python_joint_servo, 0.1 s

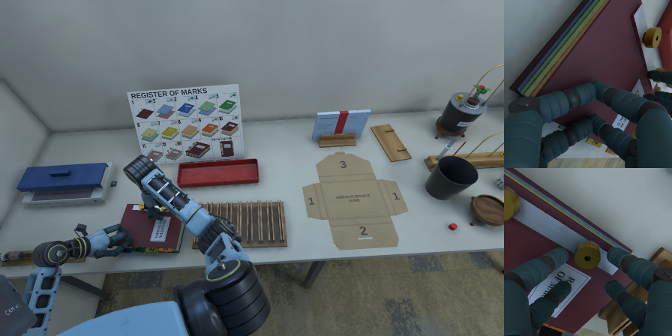R joints 36 7 -27 78 24 -112 112, 509 -141 69, -8 -2 -100, 7 -100 1, 35, tips 19 -26 131, 19 25 131, -19 25 131, -19 -25 131. L joints 15 13 -27 96 -132 72 -45, 481 7 53, 21 -65 -73, 22 -70 68, 0, tips 19 7 128, 19 0 122, -19 -2 121, -19 5 128. Torso joints 738. Base. Camera -27 -234 909, 53 -24 -81, -46 -89 -3
right.servo_j([0.637, 0.127, -0.474, 1.359, 0.411, -1.955, 1.955])
right.gripper.move(0.035)
right.move_thumb(0.019, -0.026, 0.131)
right.move_index(0.019, 0.025, 0.131)
right.move_middle(-0.019, 0.025, 0.131)
right.move_ring(-0.019, -0.025, 0.131)
left.servo_j([0.258, 0.227, -0.472, 1.677, -2.306, 1.251, -0.791])
left.gripper.move(0.000)
left.move_thumb(0.019, 0.007, 0.128)
left.move_index(0.019, 0.000, 0.122)
left.move_middle(-0.019, -0.002, 0.121)
left.move_ring(-0.019, 0.005, 0.128)
torso.move(0.738)
base.move(0.000, 0.000, 0.000)

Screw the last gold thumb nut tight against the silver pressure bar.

right.servo_j([0.699, 0.229, -0.618, 1.356, 0.540, -1.912, 1.382])
right.move_thumb(0.019, -0.026, 0.132)
right.move_index(0.019, 0.026, 0.131)
left.servo_j([0.252, 0.222, -0.468, 1.660, -2.291, 1.235, -0.808])
left.move_thumb(0.019, -0.004, 0.123)
left.move_index(0.019, 0.008, 0.117)
left.move_middle(-0.019, 0.008, 0.116)
left.move_ring(-0.019, -0.013, 0.117)
